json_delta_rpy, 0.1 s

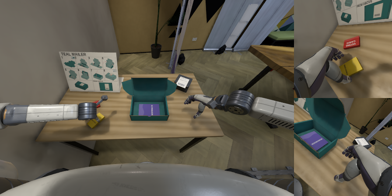R 420 -250 918, -7 25 -96, 96 27 0, 80, tips 15 -1 124, 21 95 125, 4 94 125, -12 95 122, -28 96 106. L 414 341 836, 1 2 -100, -55 -84 -3, 77, tips 15 -1 125, 21 -93 125, 4 -93 126, -13 -93 122, -28 -95 107. Base. Head 0 52. Camera 125 0 1399, 62 0 -79, 0 -100 0

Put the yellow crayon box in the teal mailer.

{"left": {"position": {"x": 0.0, "y": 0.5, "z": -9.1}, "rotation": {"roll": 0.0, "pitch": 0.0, "yaw": -0.5}}}
